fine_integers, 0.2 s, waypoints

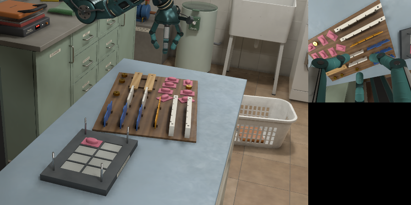R 603 -188 287, 1 0 -100, -92 -39 -1, 50, tips 0 -33 152, 29 17 152, -29 17 153. Base. Camera 374 -1712 800, 12 89 -44, 99 -10 8
60326,-18821,28669,-26072,17330,-128,5007,0,-3331,15246,2893,1670,15241,-2882,1664,15266,0,0,0

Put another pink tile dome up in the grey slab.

63527,-8766,27974,-27920,14318,2,5008,0,-3252,15225,2929,1633,15237,-2915,1625,15261,17,0,-8
